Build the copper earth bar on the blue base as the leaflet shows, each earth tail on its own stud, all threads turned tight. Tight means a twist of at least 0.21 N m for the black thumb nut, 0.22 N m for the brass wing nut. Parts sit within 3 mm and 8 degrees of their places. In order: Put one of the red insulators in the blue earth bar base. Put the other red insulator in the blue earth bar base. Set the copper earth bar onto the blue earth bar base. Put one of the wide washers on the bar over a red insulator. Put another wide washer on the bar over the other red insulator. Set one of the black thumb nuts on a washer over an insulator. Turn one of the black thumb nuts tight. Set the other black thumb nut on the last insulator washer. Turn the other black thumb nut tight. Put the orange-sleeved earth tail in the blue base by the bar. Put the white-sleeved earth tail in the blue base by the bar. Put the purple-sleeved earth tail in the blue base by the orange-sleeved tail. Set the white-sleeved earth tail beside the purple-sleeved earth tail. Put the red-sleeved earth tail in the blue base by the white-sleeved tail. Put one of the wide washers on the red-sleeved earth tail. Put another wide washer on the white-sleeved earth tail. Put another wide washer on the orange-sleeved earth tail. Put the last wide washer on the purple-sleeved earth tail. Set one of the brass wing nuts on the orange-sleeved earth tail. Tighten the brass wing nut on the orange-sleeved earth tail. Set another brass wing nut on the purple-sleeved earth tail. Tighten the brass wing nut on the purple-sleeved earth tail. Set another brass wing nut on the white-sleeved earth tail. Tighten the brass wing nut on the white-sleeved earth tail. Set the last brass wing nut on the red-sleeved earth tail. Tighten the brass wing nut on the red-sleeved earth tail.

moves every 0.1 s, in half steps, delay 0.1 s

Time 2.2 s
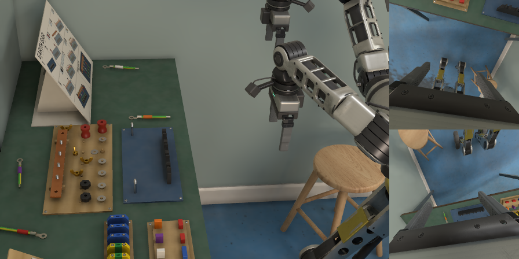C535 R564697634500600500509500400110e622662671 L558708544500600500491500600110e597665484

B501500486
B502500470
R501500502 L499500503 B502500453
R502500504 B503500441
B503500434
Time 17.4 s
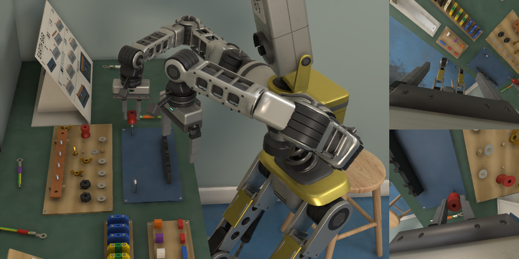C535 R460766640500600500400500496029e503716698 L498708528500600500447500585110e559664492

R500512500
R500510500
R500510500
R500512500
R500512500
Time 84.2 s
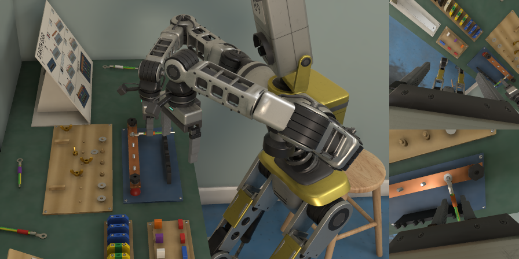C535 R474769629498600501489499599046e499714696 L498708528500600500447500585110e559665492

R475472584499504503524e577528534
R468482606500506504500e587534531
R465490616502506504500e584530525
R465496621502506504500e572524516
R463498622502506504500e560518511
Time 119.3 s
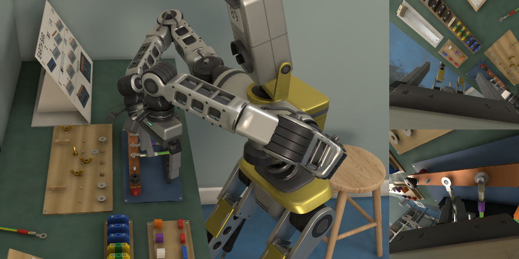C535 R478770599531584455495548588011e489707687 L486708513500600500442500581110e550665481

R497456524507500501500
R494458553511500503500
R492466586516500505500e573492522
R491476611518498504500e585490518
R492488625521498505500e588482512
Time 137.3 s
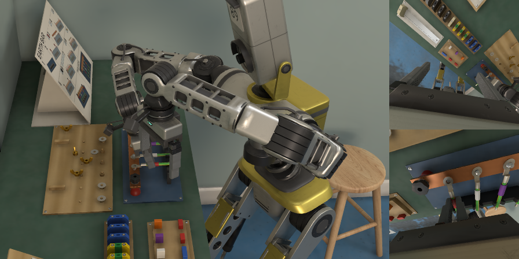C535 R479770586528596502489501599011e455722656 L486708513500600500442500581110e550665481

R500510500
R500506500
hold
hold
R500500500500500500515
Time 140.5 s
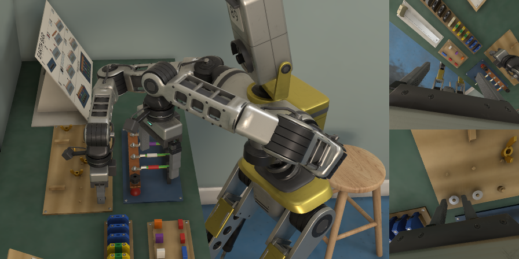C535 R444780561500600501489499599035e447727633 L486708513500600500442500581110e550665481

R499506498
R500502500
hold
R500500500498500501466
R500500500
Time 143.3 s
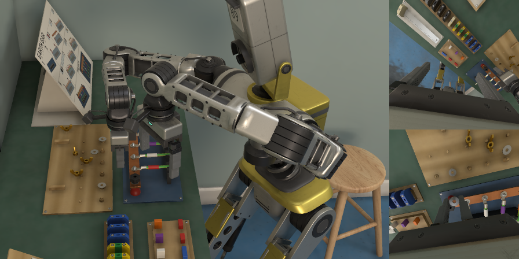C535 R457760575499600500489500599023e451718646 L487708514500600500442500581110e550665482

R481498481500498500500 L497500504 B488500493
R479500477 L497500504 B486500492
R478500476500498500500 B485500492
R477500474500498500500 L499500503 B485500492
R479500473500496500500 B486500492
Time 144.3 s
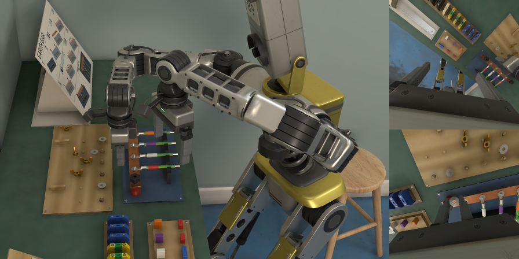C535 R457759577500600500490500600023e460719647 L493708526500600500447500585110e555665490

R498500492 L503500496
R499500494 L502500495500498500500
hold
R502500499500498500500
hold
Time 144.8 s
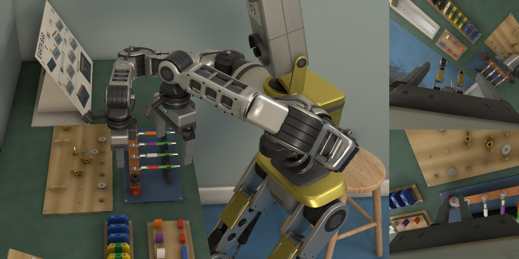C535 R457759575500600500489500599023e461719646 L495708526500600500447500585110e556665490

hold
hold
R500486500
R502476504
R521494523
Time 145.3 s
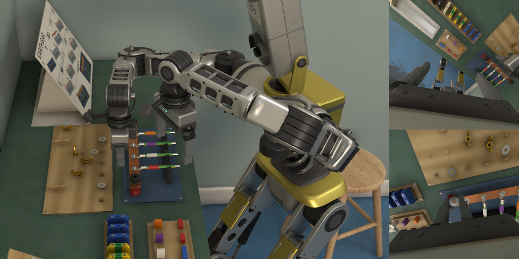C535 R457757575500600500488500599023e461718646 L495708526500600500447500585110e556665490

R538524541
R540548545
R533556537500502500500
R519546522
R506528508
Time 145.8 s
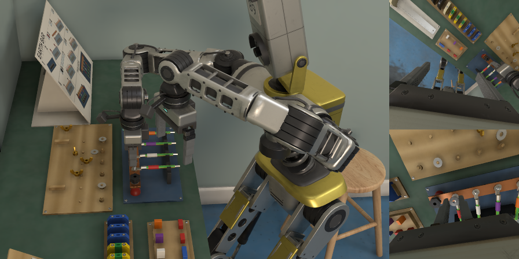C535 R466766584499600500489500599023e464721655 L495708526500600500447500585110e556665490

R500512500
hold
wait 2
R500502500
R501504497502500499500
R501508497501500497500
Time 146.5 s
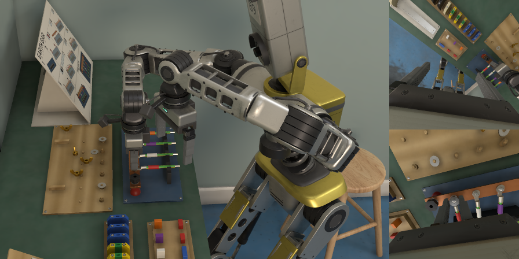C535 R466769584500600500489500599023e464723656 L495708526500600500447500585110e556665490

R500510500
R501512502
R500512500
R500512500
R500508500
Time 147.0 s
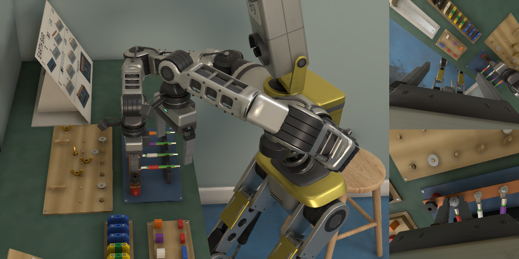C535 R466772584501600500489500599023e465724656 L495708526500600500447500585110e556665490

R500504500
hold
hold
R500500500
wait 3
R500500500500500500511
hold
hold
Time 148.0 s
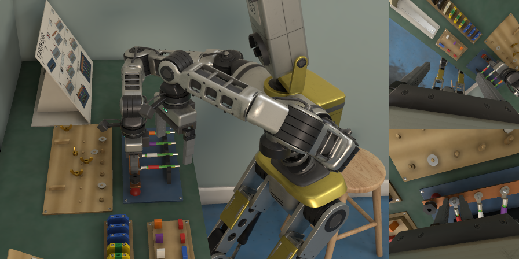C535 R466772584501600500489500599034e465724656 L495708526500600500447500585110e556665490

hold
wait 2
R500486500
R496474497
R478464489
R454468482
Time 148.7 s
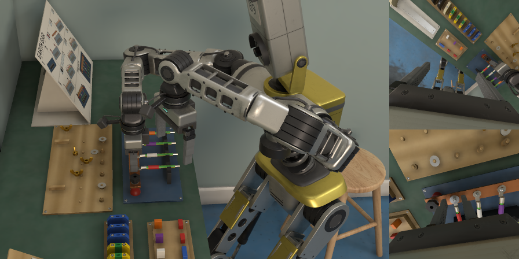C535 R464768583501600500489500599034e464722655 L495708526500600500447500585110e556665490

R424492468
R407520461501500502500
R416540466
R440546478
R471538488
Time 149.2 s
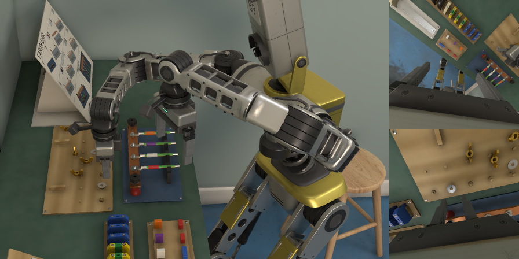C535 R444772575501600501489499599034e461724645 L494708526500600500447500585110e556665490

R491526496
R499514498
hold
hold
hold
R501514502498500501500
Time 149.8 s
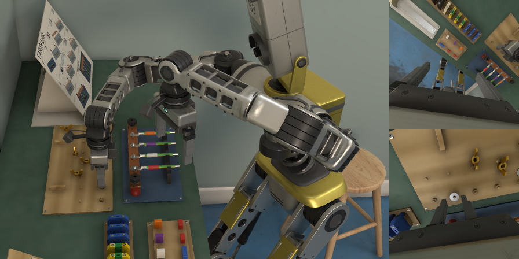C535 R443776575500600501489499599034e461725644 L495708526500600500447500585110e556665490

R501526502
R501526502
R498516501
R500510500
R500506500
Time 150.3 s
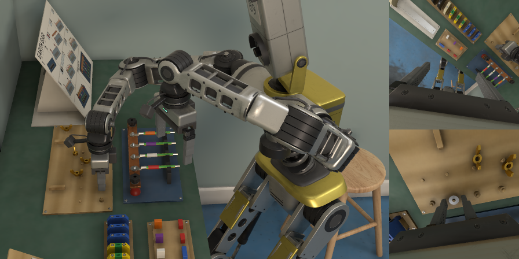C535 R443781575500600500489500599034e462727645 L495708526500600500447500585110e556665490

hold
hold
R500500500500500500466
hold
hold
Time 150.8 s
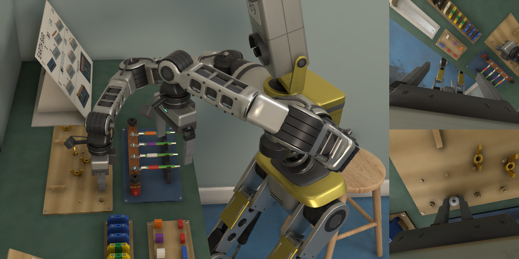C535 R443781575499600500489500599023e462728645 L495708526500600500447500585110e556665490

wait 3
R500486500
R503470501
R514462513
R528460531
R543458550
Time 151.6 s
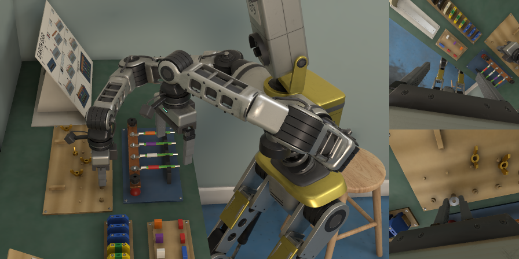C535 R444776576499600500489500599023e462726646 L495708526500600500447500585110e556665490

R556460563
R563464571
R564472572
R555488561
R541502544
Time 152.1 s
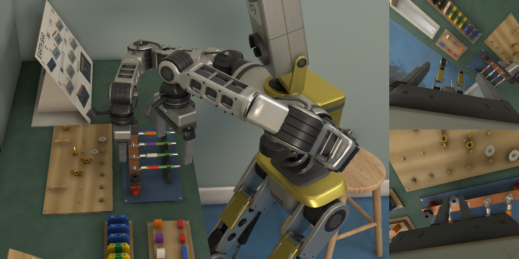C535 R459766592499600499489501599023e468721664 L495708526500600500447500585110e556665490

R521514523
R506518508
R501512502
R500504500
hold
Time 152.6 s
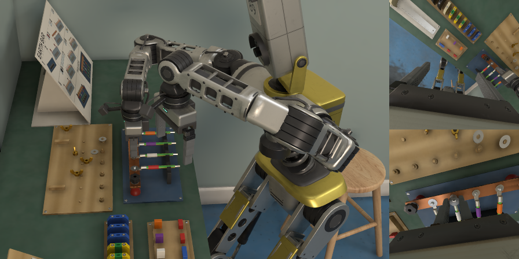C535 R464769599500600500489500599023e471720670 L494708526500600500447500585110e556665490

hold
R499502498
R501504497
R501508497
R502510499
R500512500
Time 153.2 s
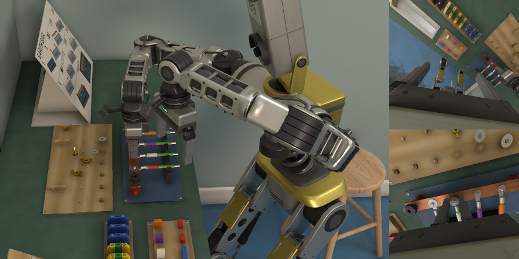C535 R465770598499600500489500599023e471721670 L495708526500600500447500585110e556665490

R500512500
R500512500
R500508500
hold
hold
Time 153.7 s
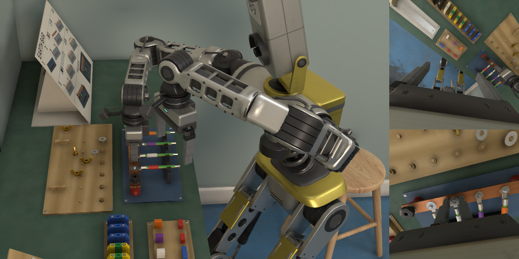C535 R465772598499600500489500599023e471722670 L495708526500600500447500585110e556665490

R500502500500500500511
hold
hold
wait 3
R500486500e498488501
R495472503
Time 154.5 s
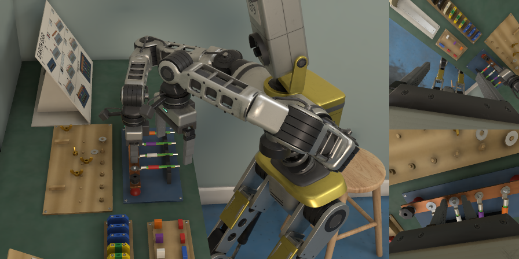C535 R465773598499600500489500599034e471722670 L495708526500600500447500585110e556665490

R475470513
R452476525
R425490542
R408506552
R400520556
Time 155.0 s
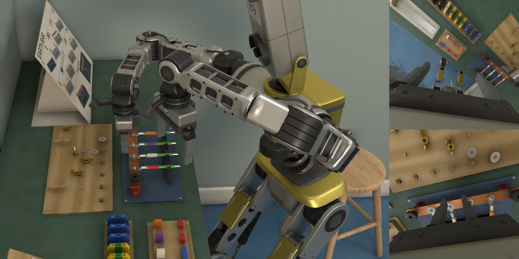C535 R455767603500600500489500599034e473718673 L495708526500600500447500585110e556665490

R404528554
R423536543
R448540530
R475534513
R493524504
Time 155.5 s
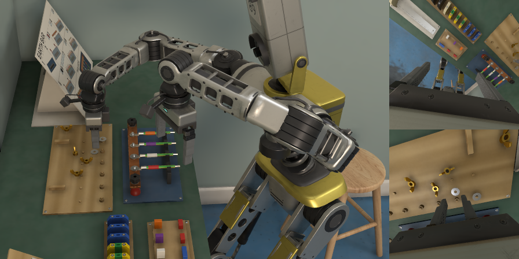C535 R432775616500600500489500599034e475720675 L494708526500600500447500585110e556665490

R500512500
hold
hold
R500500500
R500502500
R500516500
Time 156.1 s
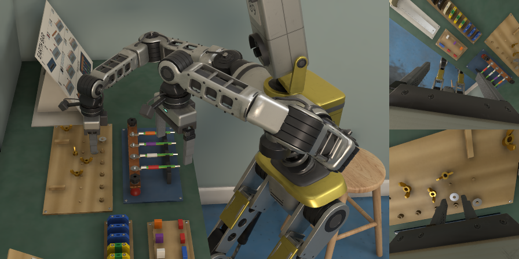C535 R432778616499600500489500599034e475720675 L495708526500600500447500585110e556665490

R500528500502500499500
R500526500
R500516500
R500508500
R500506500
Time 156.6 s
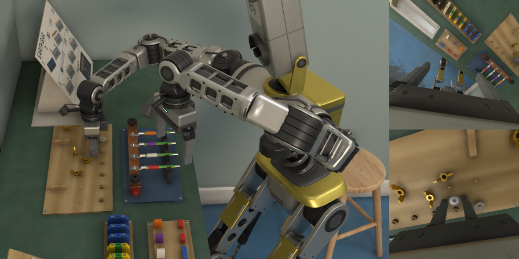C535 R432783616500600500489500599034e474722674 L495708526500600500447500585110e556665490

R500504500500500500466
hold
hold
hold
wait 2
R500490500
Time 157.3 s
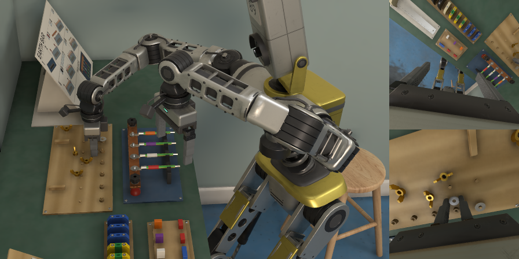C535 R432783616500600500489500599023e474722674 L495708526500600500447500585110e556665490

R503474501
R517460507
R536456512
R559454521
R578454526
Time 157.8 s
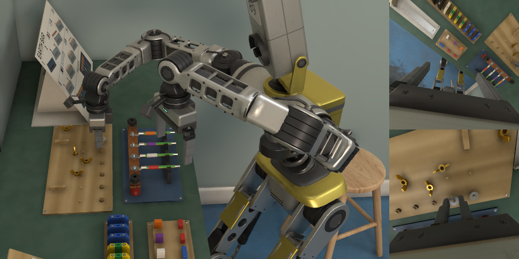C535 R440773619499600500489500599023e478718680 L494708526500600500447500585110e556665490

R589456530
R589464530
R574480524
R556496520
R531510511
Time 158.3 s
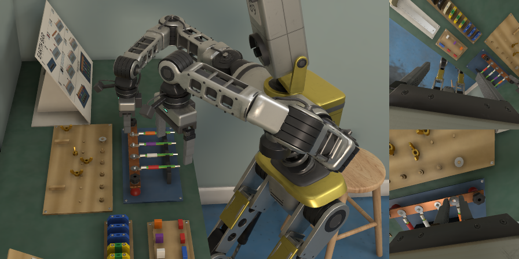C535 R460766626499600500489499599023e491711691 L495708526500600500447500585110e556665490

R511516503
R500512500
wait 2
R500500500
hold
R500504500
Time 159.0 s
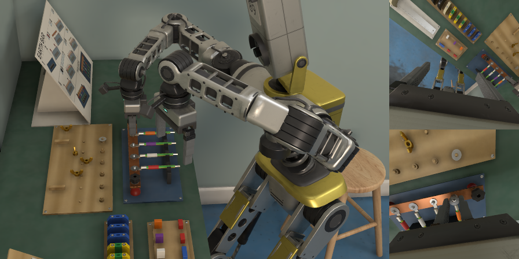C535 R461768626500600500489500599023e492711691 L495708526500600500447500585110e556665490

R500508500498498501500
R500510500
R500510500
R500512500
R500512500
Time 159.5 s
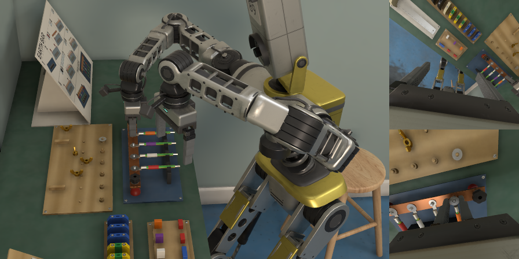C535 R461770626499600500488500599023e492711692 L495708526500600500447500585110e556665490

R500510500
R500506500
hold
hold
R500502500500500500511
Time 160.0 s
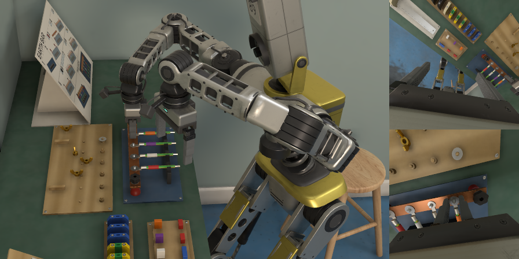C535 R461772626500600500488500599023e492711692 L495708526500600500447500585110e556665490

hold
hold
hold
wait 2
R500486500
R492472502
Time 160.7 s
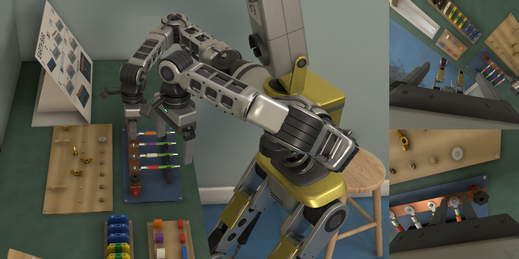C535 R461772626500600500488500599034e492711692 L495708526500600500447500585110e556665490

R448476510
R402494516
R388520519
R400540517
R440540512
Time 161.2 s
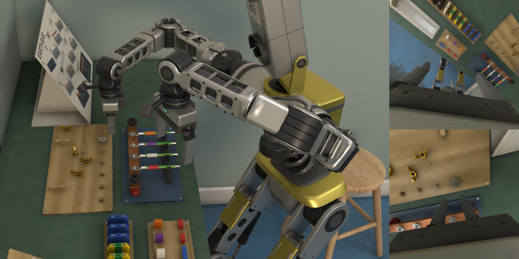C535 R440772630500600499489501599034e485715686 L494708526500600500447500585110e556665490

R478528505
hold
R500504500
hold
hold
R500514500
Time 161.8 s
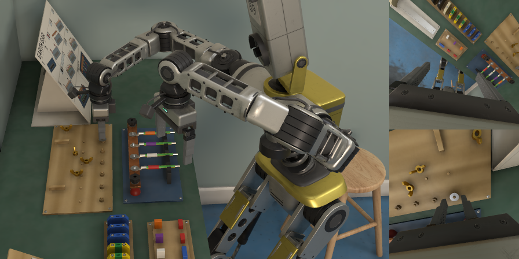C535 R437776631500600500488500599034e484716685 L495708526500600500447500585110e556665490

R500526500502500499500
R500526500
R500516500
R502510499
R500506500
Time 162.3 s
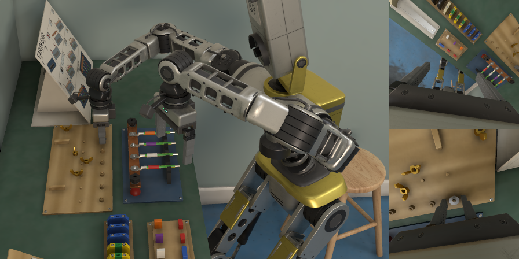C535 R437781631500600501488499599034e483717685 L495708526500600500447500585110e556665490

hold
hold
R502500499500500500466
hold
hold
